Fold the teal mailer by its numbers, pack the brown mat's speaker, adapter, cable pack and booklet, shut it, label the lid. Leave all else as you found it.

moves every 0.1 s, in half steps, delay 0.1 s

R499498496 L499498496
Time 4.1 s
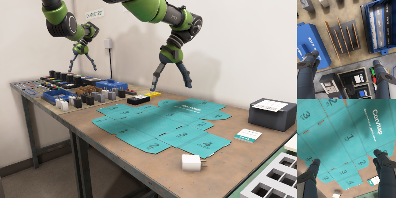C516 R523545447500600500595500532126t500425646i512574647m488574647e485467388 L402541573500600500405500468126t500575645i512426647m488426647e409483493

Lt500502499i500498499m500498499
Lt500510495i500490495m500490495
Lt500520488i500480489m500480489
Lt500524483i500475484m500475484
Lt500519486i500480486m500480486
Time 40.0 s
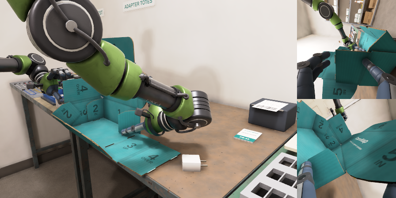C516 R488554415439487579541410517126t500408636i512603628m488602629e468498338 L427542438579500439500600500079t500548646i512452646m488452646e355505392

Rt500481479i500503497
Rt500482480i500502498
Rt500484482
Ri500501499 Lt500503499
Ri500501499
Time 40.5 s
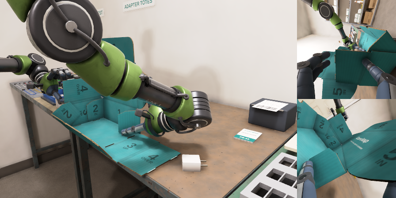C516 R488555415439488578540410518126t500410636i512603628m488602629e468498337 L427542438579501439499600500079t500548646i512452646m488452646e355506392

Rt500481482
Rt500478481
Rt500476479
Rt500476476i500500499
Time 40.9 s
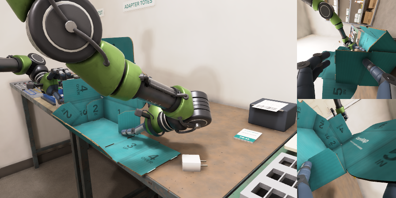C516 R488555415439488578540410517126t500408637i512603628m488602629e468498337 L427542438579500439500600500080t500549645i512452646m488452646e355505392

hold
Rt500478477i500501499
Rt500480478
Rt500481479i500504496
Rt500482480i500503497
Rt500484481
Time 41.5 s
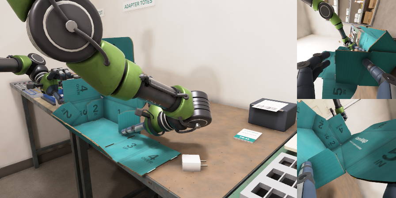C516 R488554415439487579541410517126t500408637i512601630m488602629e468498338 L427542438579500439500600500079t500549645i512452646m488452646e355506392

Rt500483481i500505496
Lt500503499
Rt500481481
Rt500480483 Lt500504500
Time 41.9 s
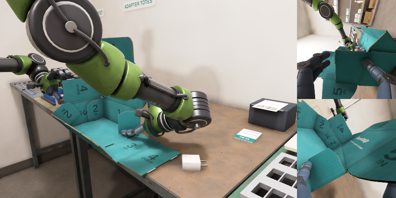C516 R488555415439488578540410518126t500411635i512603628m488602629e468498337 L427542438579500439499600500079t500549645i512452646m488452646e355506392

Rt500478480i500502498
Rt500477476 L499504499t500503500
R494512497t500478477 L500538497487498510500t500503500
R493514496503500491500t500480479i500501499 L497572494475496523500t500506500i500497500m500497500
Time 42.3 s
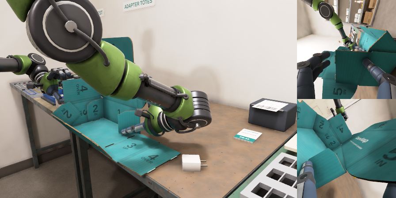C516 R488555415439488579541410517126t500409637i512604628m488602629e468498338 L427543438580500440499600499077t500546645i512452646m488452646e355505393

R491514495504500490500t500482480 L490570485464488540500t500519499i500489500m500489500
R491514495t500483481 L480542478460480550500t500508500i500499500m500499500
R493512496505502491500t500482481 L474512472460474559500t500511499i500493500m500493500
R493512496t500480479i500500499 L470500471460470562500t500515499i500487500m500488500
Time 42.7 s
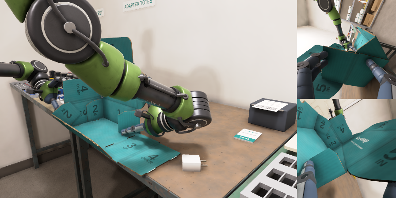C516 R488555415439489578539410517126t500411638i512604628m488602629e467499337 L425551436583506444480596481095t500559645i512447647m488447647e354506392

Rt500479481 L467506471462462560500t500515500i500478499m500482500
Rt500478480i500501499 L465518470461456557500t500502501i500490500m500496500
Rt500477477 L480524466461458532500t500500501i500489498m500494500
Rt500479479 L499520466462464502500t500497501i500499500m500500499
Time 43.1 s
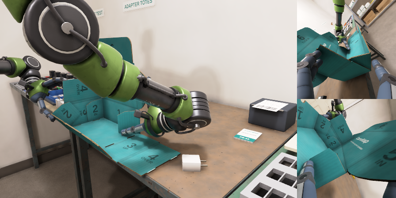C516 R488555414439488578538409516126t500410638i512601629m488602629e467499337 L420553432588523459458580456121t500570645i512429646m488435647e351505382

Rt500481481 L512512476473476479500t500497501i500503501m500501500
Rt500482481i500502498 L517504491484488471500t500491502i500511503m500508501
Rt500481479 L516500504497498469500t500481503i500519504m500515502
Rt500480480 L514496511504502470500t500477503i500521504m500518503
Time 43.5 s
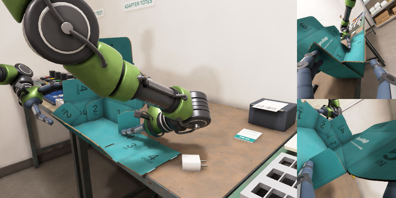C516 R488555414439488578538409516126t500411636i512602628m488602629e467499337 L422554428594511468471575441113t500565647i512432647m488437647e351505380

Rt500479482 L516496512507504470500t500473501i500523503m500520502
Rt500476478 L516496515507504470500t500478500i500518502m500516501
Rt500476475 L517496517507504470500t500490500i500508500m500507500
Rt500478478 L519494518508504472500t500493496i500509497m500507497
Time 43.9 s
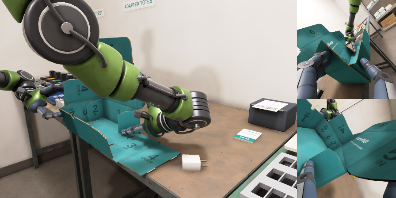C516 R488555414439488578538409516126t500410638i512602629m488602629e467499337 L424553430594496466483580443065t500539649i512454651m488458650e353505385

Rt500480479 L516494515507502479500t500486493i500518494m500516495
Rt500482481 Lt500498497i500502497m500502498
Rt500480479 Lt500505499m500494500
Rt500480479 Lt500512501i500490500m500486501
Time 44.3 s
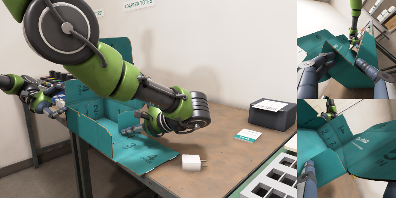C516 R488555414439488578538409516126t500412637i512602629m488602629e467499337 L426552432593487465491583446054t500534645i512462647m488465647e354505389

Rt500479480 L500500500t500512501i500491500m500488500
Rt500478481 Lt500510501i500492500m500491500
Rt500476479 Lt500508500i500494500m500494500
Rt500475475 Lt500506500i500496500m500496500
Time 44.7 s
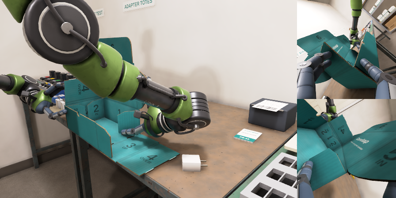C516 R488555414439488578538409515126t500411639i512602629m488602629e467499337 L426552432593487465491584446075t500546646i512453647m488453647e354505389

Rt500477477 Li500497500m500497500
Rt500480479 Lt500503500i500497500
Rt500481481 Lm500498500
Rt500482482 Lt500502500
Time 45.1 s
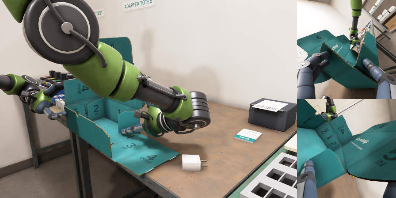C516 R488555414439488578538409516126t500411639i512602629m488602629e467499337 L426552432593487465491584446084t500551646i512449647m488450647e354505389

Rt500480479 L506498494512502511500
Rt500479480 L513494490525506526500
Rt500478480 L518492484536508538500t500501500m500499500
Rt500477478 L522492483543508544500t500499500i500502500m500501500
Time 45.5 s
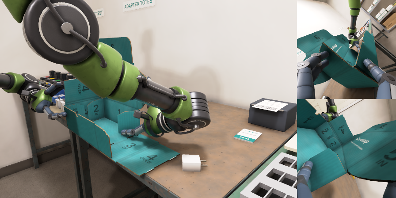C516 R488555414439488578538409516126t500411638i512602629m488602629e467499337 L427552432593496462484586452086t500552646i512449647m488449647e352505385

Rt500476476 L525498477552504556500t500494500i500505500m500503500
Rt500477477 L526504473564496570500
Rt500481481 L526512470571492579500i500505500m500504500
Rt500482482i500503498 L528518471572490581500t500495500i500506501m500505500
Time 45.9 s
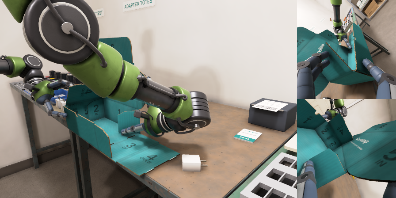C516 R488555414439488578538409515126t500411639i512602629m488602629e467499337 L431554428587536465455586477079t500547646i512451646m488452647e345504378

Rt500480479 L521522478565488574500t500495499i500506500m500505499
Rt500479480 L514524486555486564500t500495499i500506500m500505499
Rt500478480i500499501 L511522491546486556500t500495500i500506500m500505500
Rt500478478i500498501 L508516494533488540500t500495500i500506500m500506500
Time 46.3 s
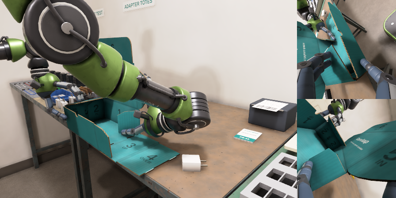C516 R488555414439488578538409515126t500411638i512606626m488602629e467499337 L434558425566574488425566499068t500542645i512457646m488457646e339504384

Rt500478478i500498501 L506510497t500495500i500506500m500506500
Rt500481481i500498501 Lt500495500i500505500m500506500
Rt500481481i500499500 Lt500494500i500504500m500506500
Rt500480479 Li500504500
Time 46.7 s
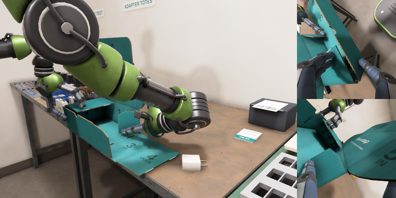C516 R488555414439488578538409516126t500412637i512601629m488602629e467499337 L434560424555583500417555503059t500538645i512462647m488460647e340504386

Rt500479480 Li500504500m500506500
Rt500479482 Lt500495499m500506499
R500500500500500500500t500476479i500504497 L500500500t500494499i500503499m500506499
Rt500475474i500505496
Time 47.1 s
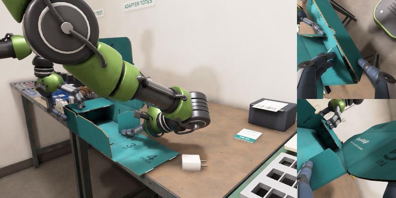C516 R488555414439488578538409515126t500411639i512599631m488602629e467499337 L434560424555583500417555503056t500537645i512465647m488462646e340504387

R497504500t500477476 Li500504500m500505500
Rt500480479i500503497 Lt500495500m500505500
Rt500483481 Lt500495500i500503500m500505500
Rt500485482i500503497 Li500503500m500505500
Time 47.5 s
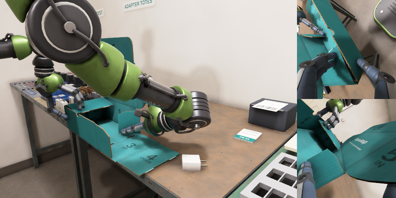C516 R488554415439486578540410515126t500407636i512602629m488602629e467498337 L434560425555583500417555503051t500534645i512468646m488465646e340504386

Rt500484482 Lm500505500
Lm500504500
Rt500483484 Lt500498500m500503500
Rt500481482i500504496
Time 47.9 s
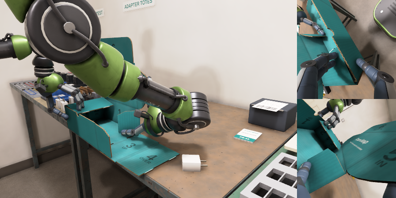C516 R488555415439486578540409515126t500409634i512601629m488602629e467498337 L434560425555583500417555503048t500533645i512470646m488466647e340504386

Rt500479480 Li500499500
Rt500479477 Lm500502500
Rt500479478i500505496 Lt500499500
Rt500482480
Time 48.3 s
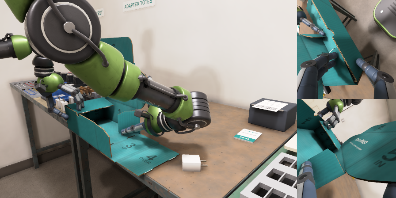C516 R488554415439486578540410515126t500407636i512601629m488602629e467498337 L434560424555583500417555503048t500533645i512469646m488466647e340504386

Rt500484482 L501502499504498507500m500502500
Rt500484482 L504506499507498515500m500501500
Rt500484482 L500508500499500521500t500499500
Rt500484482i500499501 L492508503489508523500t500501500m500499500
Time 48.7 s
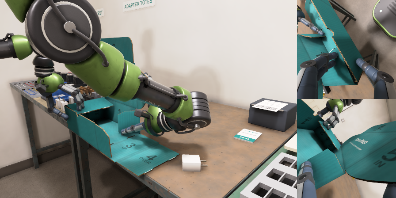C516 R488554415439486578540410515126t500408636i512606625m488602629e467498337 L434560424552586502414551503048t500533645i512469646m488466647e342504388

Ri500498501 L482506516498528526500t500503500i500498500m500498500
Ri500497502 L474504527513552524500t500501500i500499500m500501500
Rt500483483 L481500531519564518500t500502500i500498500m500501500
Rt500481483i500500499 L492500528513564510500t500504500i500496500m500499500
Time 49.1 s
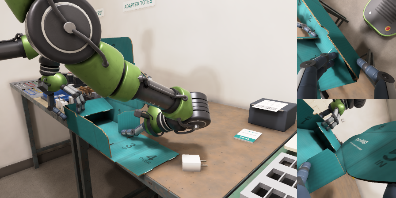C516 R488555415439486578540410515126t500409634i512602629m488602629e467498337 L432561427540591496410541518052t500534645i512468646m488462647e347505390

Rt500479480 L508498524503560506500t500514500i500486500m500490500
Rt500479478i500502498 L517498519497558503500t500508500i500492500m500496500
Rt500480479i500504497 L522498515497552500500t500512499i500487500m500490499
Rt500482481i500505496 L519500510503546497500t500499500i500497500m500497499
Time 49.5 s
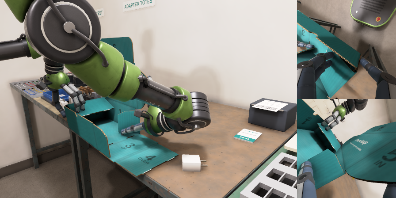C516 R488554415439486578540410515126t500407636i512599631m488602629e467498337 L433561430535593485420537547070t500544646i512458646m488456647e351505392

Rt500484482i500505496 L517500505507542496500t500493500i500505500m500504500
Rt500484482 L516502504510538496500i500509500m500507500
L511510503519530507500
L506522503527518521500t500494500m500504500
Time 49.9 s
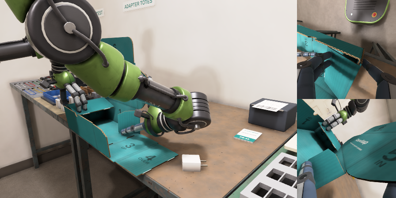C516 R488554415439486578540410515126t500407635i512603628m488602629e467498337 L435561431532593480433537565067t500543646i512458647m488458647e352505392

Rt500483484i500502498 L500540503533510529500t500494500i500506500m500503500
Rt500481483 L496556504533504529500t500494500i500506500m500504500
Rt500478480 L490562510514502517500t500494499i500506500m500504500
Rt500479477 L486556514497504503500t500495499i500506500m500505500
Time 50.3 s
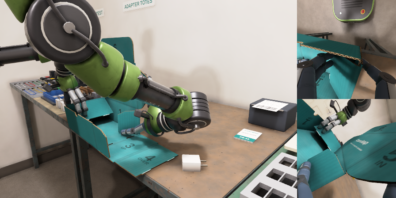C516 R488554415439486578540410515126t500407636i512603628m488602629e467498337 L435567432518598494434517573057t500537646i512463646m488462646e356505394

Rt500480478 L485536516487502496500t500495500i500507500m500505500
Rt500482480 L488518513t500496500i500507500m500505500
Rt500484482 L492506509t500496500i500507500m500505500
Rt500485483i500501499 L493500504t500494499i500507499m500506499
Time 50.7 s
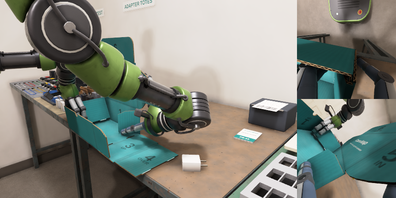C516 R488554415439486578540410515126t500407636i512603628m488602629e467498337 L433573434519598489435520573047t500531645i512468647m488467647e356506394

Lt500494499i500508499m500506499
Rt500484482 Lt500493499i500509499m500507499
Rt500483483 Lt500493499i500509499m500507499
Rt500481483 Lt500493499i500509498m500507499
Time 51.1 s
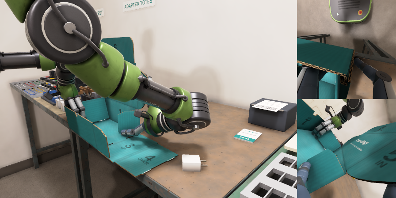C516 R488554415439486578540410515126t500408634i512603628m488602629e467498337 L433573435519598489435521573034t500524644i512474646m488472646e355506394

Rt500480480 Lt500493499i500510498m500508499
R499500499500500500500t500480478 Lt500492498i500510498m500507499
Rt500481479 Lt500491497i500509498m500507498
R499500499t500484481i500500499 Lt500489497i500508499m500506499
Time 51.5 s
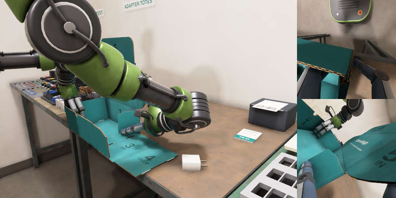C516 R488554415439485578541410515126t500405635i512603628m488602629e468498337 L433573435519598489435521573024t500521644i512480646m488479645e355506394

Rt500487484 Lt500489497i500509498m500507499
Rt500487484i500501499 Lt500488496
Rt500487484 Lt500486496i500511497m500509498
Rt500487486i500504497 Lt500485495i500512496m500510497
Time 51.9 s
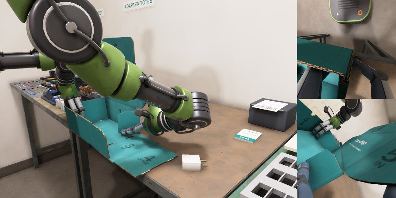C516 R488553415440485578542410515126t500404631i512600630m488602629e467498337 L433573435519598489435521573022t500520644i512481646m488480646e355506394

Rt500486485i500503497
Rt500485484 Lt500484494i500513496m500511497
Rt500486483 Lt500483493i500513496
Rt500486484i500504497 Lt500482493i500513496m500511497
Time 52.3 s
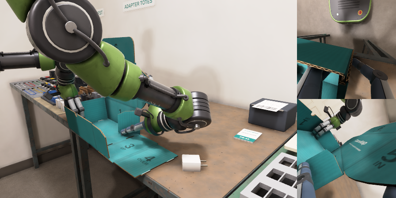C516 R488553415439485578542410515126t500404633i512601630m488602629e467498337 L433573435519598489435521573019t500519644i512483646m488482645e355506394

Rt500488485 Lt500481492i500513495m500511496
Ri500504497 Lt500480491i500513495m500512496
R497506497t500488485 Lt500480491i500513495
Rt500488487i500499500 Lt500479491i500514495m500512496
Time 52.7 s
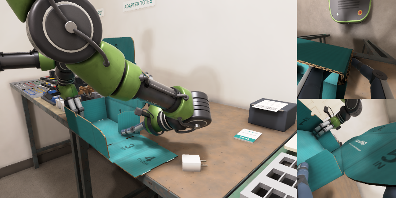C516 R488554415439485578542410515126t500405632i512606626m488602629e467498337 L433573435519598489435521573015t500517643i512485645m488484645e355506393

Rt500484484i500498501
Rt500483483i500498501 L500496500t500478490i500514495m500512496
Rt500483482 L500494503t500478489i500514495m500512495
Rt500483481 L500494503t500477489i500514495m500513496
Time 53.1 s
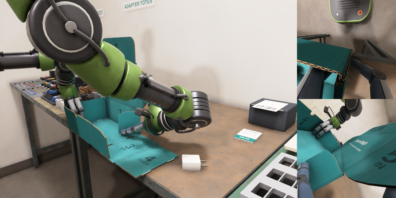C516 R488553415439485578542410515126t500403633i512601630m488602629e468498337 L432573435519598489435521573011t500515643i512488645m488486644e355505393

Rt500485483 Lt500477488i500514494m500513495
Rt500487484i500503497 Lt500477488i500513495m500512496
Rt500488485i500504497 Lt500476487i500513495m500512496
Rt500487484
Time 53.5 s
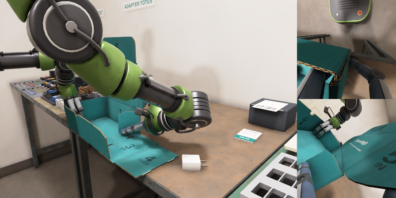C516 R488553415439485578542410516126t500405634i512600630m488602629e468498337 L432573435518598489435520573004t500512642i512492644m488490643e355506393

Rt500486484i500504497 Li500513495m500512495
Ri500502498
Rt500487484
Rt500487486i500499500
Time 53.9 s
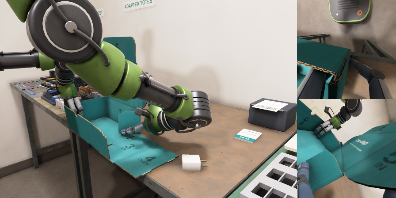C516 R488554415439485578542410516126t500405632i512604627m488602629e468498337 L432573436518598489435520573004t500512642i512492644m488490644e355506393

Rt500485485
Rt500485484
Rt500486483
Rt500486484i500504497
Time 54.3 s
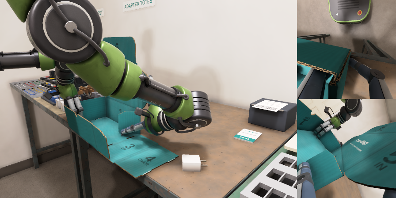C516 R488553415439486578541410516126t500405634i512600630m488602629e468498337 L432573436518598489435520573004t500512642i512492644m488490644e355506393

Rt500486483i500505496
Rt500486483 L503500497
Rt500487484
Rt500487484
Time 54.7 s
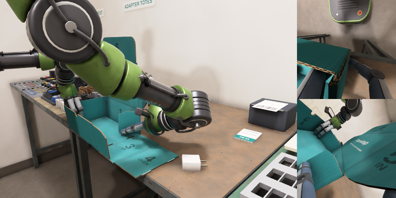C516 R488553415439486578542410516126t500404633i512603628m488602629e468498337 L432573436519598489435520573004t500512642i512492644m488490644e355506393

Rt500487486
Rt500486485
Rt500486484i500501499
Rt500488485
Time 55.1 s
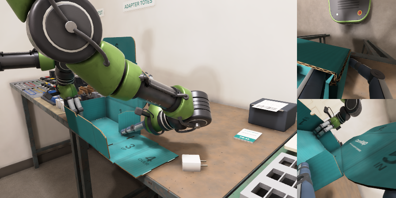C516 R488554415439486578541410516126t500405634i512603628m488602629e468498337 L432573435518598489435521573004t500512642i512492644m488490644e355506393

hold
hold
Rt500487486i500500499
Rt500483484 L501498499
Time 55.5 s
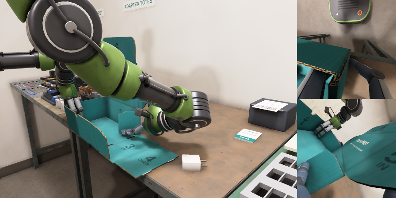C516 R488554415439486578541410516126t500407633i512603628m488602629e468498337 L432573435519598489435521573004t500512642i512492644m488490644e355506393

Rt500482482i500500499 Lt500478488i500512495
Rt500483481 Lt500489495i500506498m500506498
Rt500484482i500504497 L501500499t500501500i500501500m500500501
Rt500487484i500506496 Lt500502500i500499500m500498500
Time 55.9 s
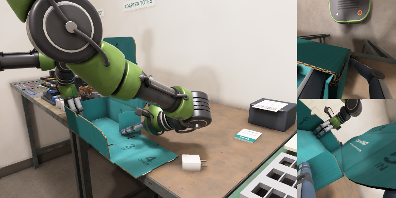C516 R488553415439485578542410515126t500403633i512599631m488602629e468498337 L432573435519598489435521573005t500512643i512491645m488490644e355506393

Rt500488485i500506496 L500500500t500502500i500497500m500497500
Ri500503497 L497500503t500502500i500496500m500496500
Lt500505500i500491500m500494500
Rt500487486i500499500 L496474501t500508501i500491501m500493501
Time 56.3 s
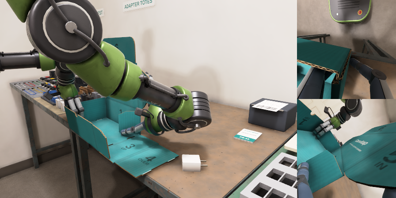C516 R488554415439485578542410515126t500406632i512605626m488602629e467498337 L432573436519598489435521573011t500516643i512488645m488486645e355506394

Rt500483483 L497436500t500507502i500492502m500493502
Rt500482482 L497400500t500503502
Rt500484481 L497382500t500501501i500497501m500497501
Rt500486483 L509390503490502493500
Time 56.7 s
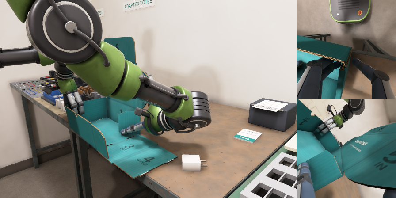C516 R488553415440485578542410515126t500403633i512602629m488602629e468498337 L432561436519598489435521573026t500523645i512479647m488479646e354505393

Rt500487484 L526414508471502481500
Rt500488485 L540438516457502470500
Rt500488485i500503497 L548452522448502464500
Rt500486484 L547470523447502460500
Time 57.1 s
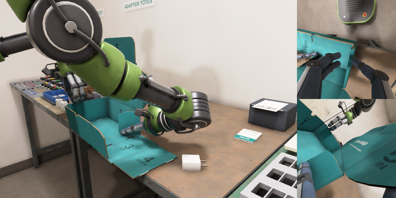C516 R488554415439485578542410515126t500404634i512601629m488602629e467498337 L437549437530591472439541568027t500523645i512478647m488478646e359505396

Rt500487484 L541490523445502459500
Rt500488486i500504497 L530508518456502465500
Rt500487486 L519518510470502477500
Rt500486485i500504496 L510524501
